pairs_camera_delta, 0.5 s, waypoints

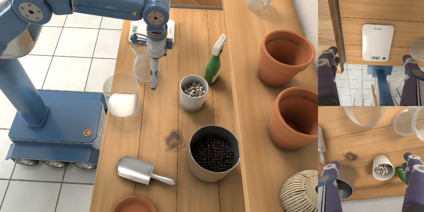R -4 -127 907, 1 54 84, 18 -83 53, 126, tips 0 -75 146, 12 74 147, -12 74 147. L 16 -531 1149, 0 53 85, -5 85 -53, 126, tips 0 75 145, 12 -74 147, -12 -74 147. Camera 950, 2 -53 -85

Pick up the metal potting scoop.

R: position x=+9 y=+125 z=-8 rotation rx=-3.4 ry=+22.6 rz=+27.8 | L: position x=+2 y=+2 z=-1
